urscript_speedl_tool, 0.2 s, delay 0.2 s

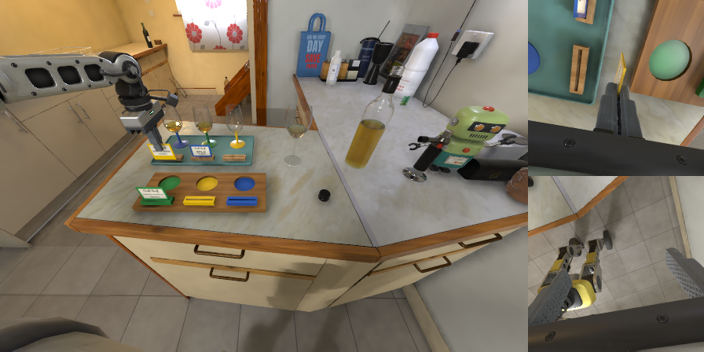R 394 4 113, 0 100 0, 98 0 -20, 110. L -320 307 452, 0 100 0, -1 0 -100, 1. Base. Head 12 44. Camera 406, 0 69 72, 100 0 0

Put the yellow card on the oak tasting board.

speedl(in_tool([0.000, 0.000, 0.000, 0.00, 0.00, 0.00]), a=5) # right
rq_move(0) # right
speedl(in_tool([0.189, 0.124, -0.001, 0.00, 0.00, 0.00]), a=5) # left
rq_move(255) # left
set_base([0.000, 0.000, 0.00])
set_head([0.00, 0.00])
